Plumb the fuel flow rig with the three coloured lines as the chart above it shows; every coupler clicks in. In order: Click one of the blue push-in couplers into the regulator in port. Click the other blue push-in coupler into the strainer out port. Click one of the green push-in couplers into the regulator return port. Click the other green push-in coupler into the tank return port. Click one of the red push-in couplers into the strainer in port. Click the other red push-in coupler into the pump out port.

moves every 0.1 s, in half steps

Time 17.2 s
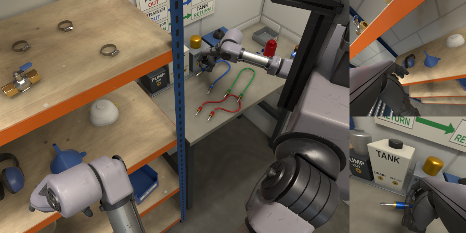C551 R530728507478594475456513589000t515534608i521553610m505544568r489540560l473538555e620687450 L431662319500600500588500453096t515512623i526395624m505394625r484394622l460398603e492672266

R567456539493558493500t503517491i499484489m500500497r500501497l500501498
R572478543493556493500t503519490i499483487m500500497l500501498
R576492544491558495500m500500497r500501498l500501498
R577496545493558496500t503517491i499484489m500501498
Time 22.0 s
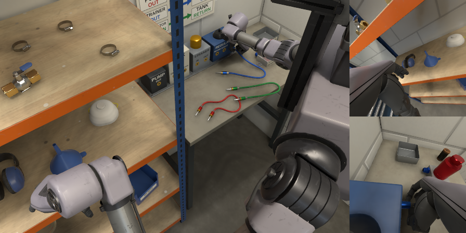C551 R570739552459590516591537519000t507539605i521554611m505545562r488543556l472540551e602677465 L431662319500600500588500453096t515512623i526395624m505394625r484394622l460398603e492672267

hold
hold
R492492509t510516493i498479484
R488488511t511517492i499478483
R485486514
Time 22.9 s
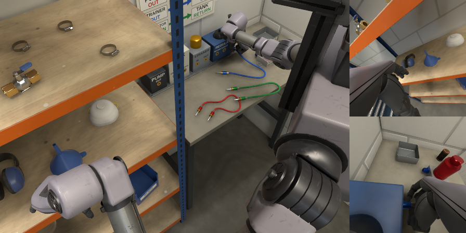C551 R570739552460590515591537518000t506540605i521554612m505545562r488543556l472540551e599676465 L431662318500600500588500453096t515512623i526395624m505394625r484394622l460398603e492672267

R479482524
R477480525
hold
R476478527
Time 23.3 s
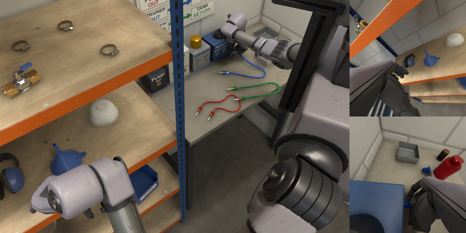C551 R569739552460591515591537518000t506540605i521554612m505545562r488543556l472540551e598676466 L432662318500600500588500453096t515512623i526395624m505394625r484394622l460398603e492672267

R477480525
R485486519
R496490513
R502492507
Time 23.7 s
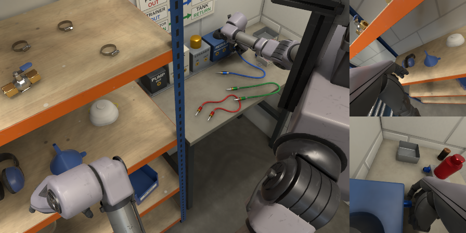C551 R569739552459590516591538519000t507542604i521554612m505545562r488543556l472540551e600677465 L431662318500600500588500453096t515512623i526395624m505394625r484394622l460398603e492672266

R502494504
R502494504
R500494506
hold
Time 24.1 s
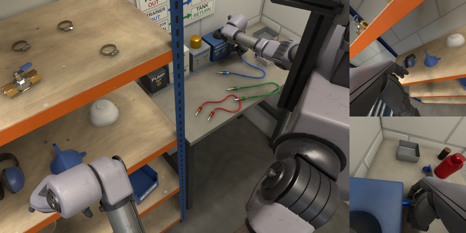C551 R569740551459590515591538519000t509543605i521550611m505545562r488543555l472540551e601677465 L431662319500600500588500453096t515512623i526395624m505394625r484394622l460398603e492672267

Rt509514493i498480482
Rm500500501
R503490505t507506497i499489489m500499504r500499502l500499502
R504492504t505491502i501507496m500500507r500497506l500499504
R507492501t505481503i502520499m500499510r500499507l501497506
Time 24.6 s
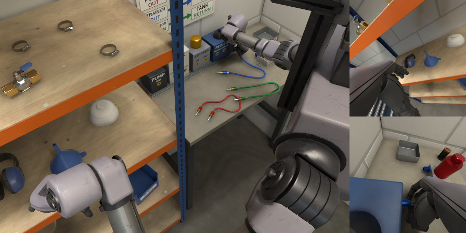C551 R570740551459590515591538519000t510539606i522555610m505544565r488541559l473539553e602677465 L431661319500600500588500453096t515512623i526395624m505394625r484394622l460398603e492672267

R508492500t503478503i502521498m500500509r500499509l501498506
R508498494t505481502i501517500m500501509r500500508l500499505
R505500488t503492500i500506500m500500504r500499504
R504490493t502499500i500500501
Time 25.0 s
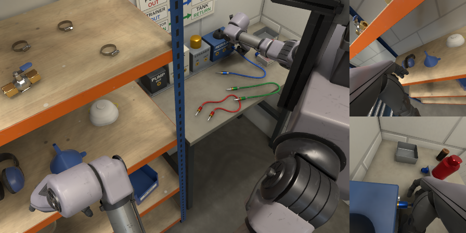C551 R571738550459590516591538520026t515518609i523574609m505544574r489540567l473537559e606677464 L431662319500600500588500453096t515512623i526395624m505394625r484394622l460398603e492672267

R503480497r500500499
R498464496501492499500t500502500
R497454489503480494500
R491460471507466490500
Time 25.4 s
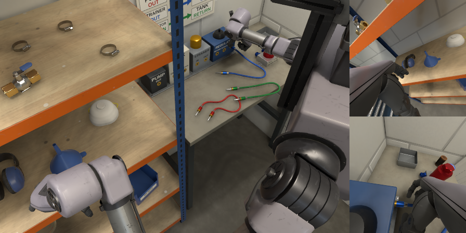C551 R571730548460591514589534529023t516520609i523572610m505543575r489540566l473537559e612676465 L431662319500600500588500453096t515512623i526395624m505394625r484394622l460398603e492672267

R483476450511454488500
R478490432511446488500
R476500422512446489500
R473514419514446491500
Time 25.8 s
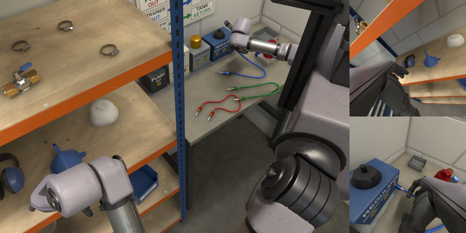C551 R566728533465593508573522565023t516520609i523572610m505543575r489540566l473537559e626677459 L431662319500600500588500453096t515512623i526395624m505394625r484394622l460398603e492672267

R473528419515446492500
R476544430515446495500
R481554443514450496500
R488546462511462499500
